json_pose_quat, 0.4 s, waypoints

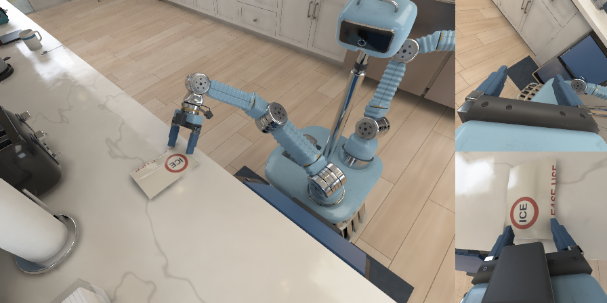R -333 -581 943, 21 -68 -71, -98 -17 -12, 78. L 380 294 964, 35 -73 -59, -74 -60 30, 94. Camera 224 -837 1591, -49 41 -76, 71 70 -8
{"right": {"position": [-0.333, -0.581, 0.943], "rotation": [0.202, 0.693, -0.610, 0.326], "gripper": 0.078}, "left": {"position": [0.380, 0.294, 0.964], "rotation": [0.308, 0.831, -0.325, 0.330], "gripper": 0.094}}

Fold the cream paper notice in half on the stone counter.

{"right": {"position": [-0.343, -0.589, 0.951], "rotation": [0.224, 0.658, -0.654, 0.299], "gripper": 0.044}, "left": {"rotation": [0.308, 0.831, -0.325, 0.329]}}
